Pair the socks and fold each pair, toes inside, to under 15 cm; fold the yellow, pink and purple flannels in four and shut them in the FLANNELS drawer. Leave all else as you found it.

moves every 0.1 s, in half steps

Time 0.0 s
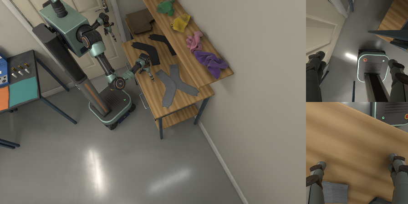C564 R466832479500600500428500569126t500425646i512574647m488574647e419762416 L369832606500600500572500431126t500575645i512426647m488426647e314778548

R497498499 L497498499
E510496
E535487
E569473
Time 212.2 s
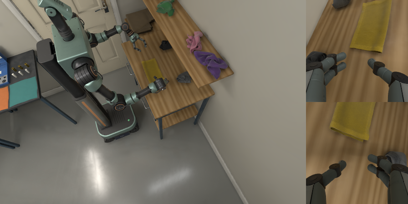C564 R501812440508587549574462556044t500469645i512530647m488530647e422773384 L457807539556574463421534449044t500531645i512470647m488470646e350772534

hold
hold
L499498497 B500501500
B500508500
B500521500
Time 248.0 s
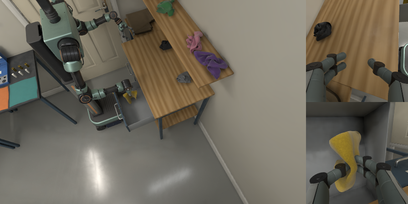C564 R424846448489595529466469589004t500481644i512501645m488503646e358773401 L428807577555574462421533449044t500531645i512470647m488470646e321772573

hold
hold
hold
R500510496
R500520494502500501500
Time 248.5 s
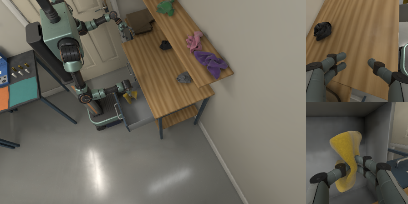C564 R424847447489595529466469589004t500481644i512501645m488503646e359773401 L428807577555574462421533449044t500531645i512470647m488470646e321772573

R502526494504500501500
R502524494506500502500
R501522492507500503500
R502518488508500501500t500519492
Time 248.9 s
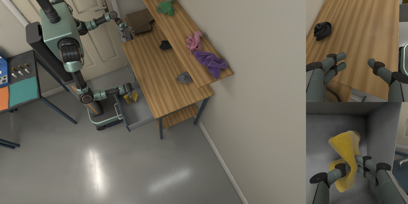C564 R424853446487593534466464587004t500481644i512502646m488503646e361773401 L428807577555574462421533449044t500531645i512470647m488470646e321772573

R504516484508500501500
R504516484510500502500
R504516484510500502500
R506516485510502502500
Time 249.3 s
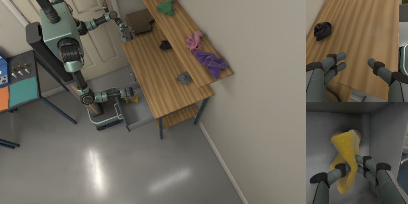C564 R426856443486591540467458584004t500481644i512502646m488503646e363772398 L428807577555574462421533449044t500531645i512470647m488470646e321772573

R505518481512502502500
R507518477513500501500
R507518475513500499500
R507520475515502499500
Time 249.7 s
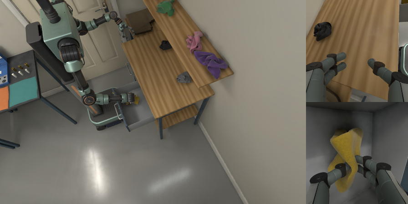C564 R427861439486586549468450580004t500482644i512502646m488503646e367771396 L428807577555574462421533449044t500531645i512470647m488470646e321772573

R508522473515502501500i500484492
R507520475515500501500
R508516479515500501500
R505514481513500501500t500519492
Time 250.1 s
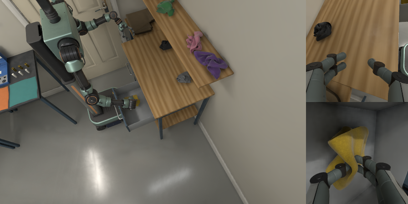C564 R429865434485580557469441574004t500482644i512501646m488503646e373771396 L428807577555574463421533449044t500531645i512470647m488470646e321772573

R505514482510500502500
R505514482510502502500m500482491
R505514482511502500500
R505514482511500500500
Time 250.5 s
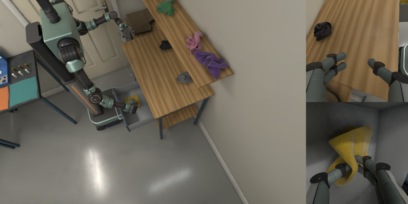C564 R430868430485576564470435570003t500482644i512502646m488503647e379770397 L428807577555574463421533449044t500531645i512470647m488470646e321772573

R506514483510500502500i500484491
R506514485510500502500t500519492
R502508490m500482490
hold
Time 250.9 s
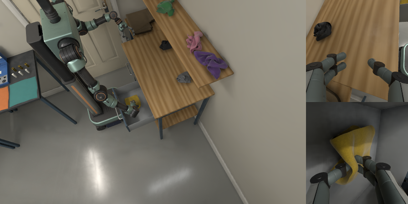C564 R432870428484572568470431566003t500482644i512502646m488503647e389769401 L428807577555574463421533449044t500531645i512470647m488470646e321772573

hold
hold
hold
hold
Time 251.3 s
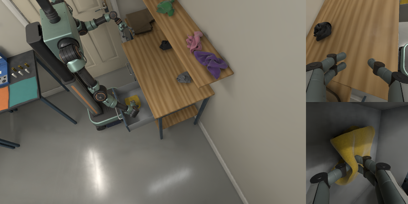C564 R431870428484572568470431566003t500482644i512502646m488503647e389769401 L428807577555574463421533449044t500531645i512470647m488470646e321772573

R498484506
R495468513499500502500
R490460515
R490460515501500503500
